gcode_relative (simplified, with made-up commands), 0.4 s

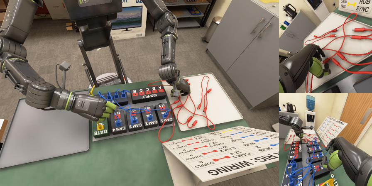R 587 -122 174, -6 56 -83, 76 57 32, 11, tips 17 29 106, 17 66 108, 6 44 74, -10 40 66, -21 39 60. L 597 252 15, 0 1 -100, -33 -94 0, 13, tips 17 -27 106, 17 -67 108, 6 -44 74, -10 -40 66, -22 -39 59. Base. Camera 842 -155 625, -48 29 -82, 45 89 5

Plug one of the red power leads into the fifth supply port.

T1 G91 G1 X0.0 Y0.0 Z0.0 A0.0 B0.0 C0.0 S11.3
T2 G91 G1 X0.6 Y0.1 Z-10.7 A0.0 B0.0 C0.0 S13.4
